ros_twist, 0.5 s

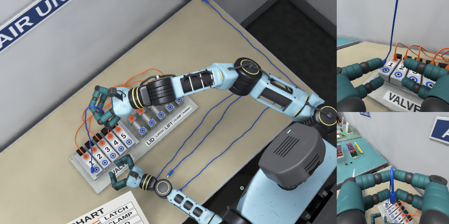R 596 211 567, 64 68 -34, 73 -69 0, 0, tips 19 -4 109, 19 6 111, -19 11 109, -19 -11 108. L 564 278 110, 95 30 -5, 30 -95 0, 30, tips 19 23 109, 19 -23 109, -19 -23 109, -19 23 109. Base. Camera 130 343 1703, 24 -22 -94, -76 -64 -4

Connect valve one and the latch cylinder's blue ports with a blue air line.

right_twist: {linear: {x: 0.015, y: 0.014, z: 0.019}, angular: {x: 0.00, y: 0.00, z: 0.00}}
right_gripper: {position: 0.000}
right_thumb: {thumb_x: 0.000, thumb_y: 0.000, thumb_z: 0.000}
right_index: {index_x: 0.000, index_y: 0.000, index_z: 0.000}
right_middle: {middle_x: 0.000, middle_y: 0.000, middle_z: 0.000}
right_ring: {ring_x: 0.000, ring_y: 0.000, ring_z: 0.000}
left_twist: {linear: {x: 0.000, y: 0.000, z: 0.000}, angular: {x: 0.00, y: 0.00, z: 0.00}}
left_gripper: {position: 0.030}
left_thumb: {thumb_x: 0.000, thumb_y: 0.000, thumb_z: 0.000}
left_index: {index_x: 0.000, index_y: 0.000, index_z: 0.000}
left_middle: {middle_x: 0.000, middle_y: 0.000, middle_z: 0.000}
left_ring: {ring_x: 0.000, ring_y: 0.000, ring_z: 0.000}
cmd_vel: {linear: {x: 0.000, y: 0.000}, angular: {z: 0.000}}
